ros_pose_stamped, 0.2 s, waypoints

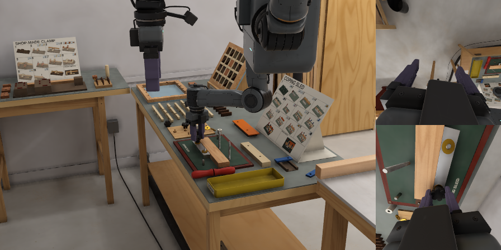R 240 -453 62, 0 0 -100, 80 60 0, 34. L 371 466 594, 0 0 -100, 0 -100 0, 94. Base. Camera 315 1496 883, -2 -93 -36, -100 3 -2
right_pose: {position: {x: 0.2400, y: -0.4529, z: 0.0621}, orientation: {x: -0.446, y: -0.895, z: 0.000, w: 0.001}}
right_gripper: {position: 0.0336}
left_pose: {position: {x: 0.3714, y: 0.4663, z: 0.5936}, orientation: {x: -1.000, y: 0.000, z: 0.000, w: 0.000}}
left_gripper: {position: 0.0940}
base: {forward: 0.0000, left: 0.0000, turn_left: 0.000}

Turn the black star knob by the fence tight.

right_pose: {position: {x: 0.2396, y: -0.4543, z: 0.0632}, orientation: {x: -0.634, y: -0.773, z: 0.002, w: -0.003}}
right_gripper: {position: 0.0002}
left_pose: {position: {x: 0.3709, y: 0.4660, z: 0.5934}, orientation: {x: -1.000, y: 0.000, z: 0.000, w: 0.000}}
base: {forward: -0.0002, left: -0.0001, turn_left: 0.000}
